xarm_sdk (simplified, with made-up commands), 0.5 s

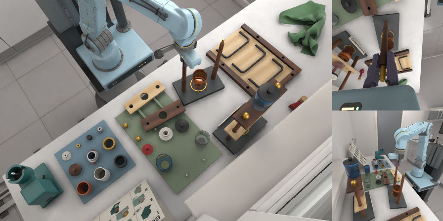R 477 174 279, 0 0 -100, -100 10 0, 15. Base. Camera 852 -145 1055, -31 18 -93, 61 79 -5
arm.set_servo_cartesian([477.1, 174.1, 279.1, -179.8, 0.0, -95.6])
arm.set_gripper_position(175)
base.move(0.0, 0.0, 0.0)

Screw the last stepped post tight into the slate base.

arm.set_servo_cartesian([481.8, 180.3, 276.0, -179.8, 0.1, -153.1])
arm.set_gripper_position(0)
